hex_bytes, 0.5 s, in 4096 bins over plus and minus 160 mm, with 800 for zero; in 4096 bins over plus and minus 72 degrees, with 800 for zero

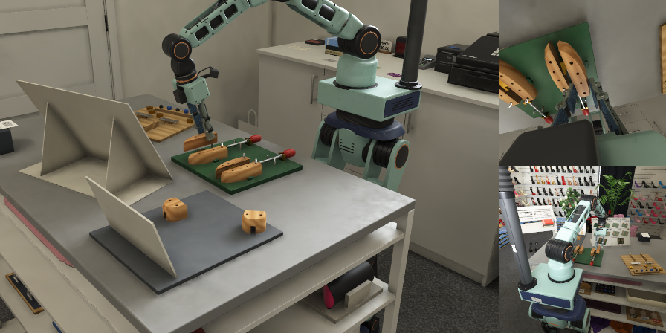R -131 553 1523, 24 95 20, -64 0 77, 30. Base. Camera 638, 0 40 92, 100 -1 0

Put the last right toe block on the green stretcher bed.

800810812800800800D95800800800
